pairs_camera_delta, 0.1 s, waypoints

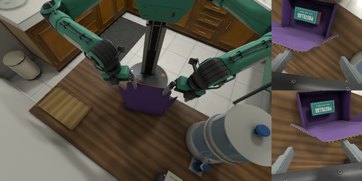R -57 -22 599, 24 49 84, 96 3 -29, 106. L 185 25 583, -29 40 87, 94 28 18, 106. Base. Camera 806, 3 -46 -89

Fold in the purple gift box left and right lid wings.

R: position x=-4 y=+15 z=-23 rotation rx=+0.4 ry=-0.2 rz=+0.1 | L: position x=-4 y=+15 z=-22 rotation rx=+0.2 ry=+0.1 rz=+0.0 | base forward=+0 left=+0 turn_left=+0.0
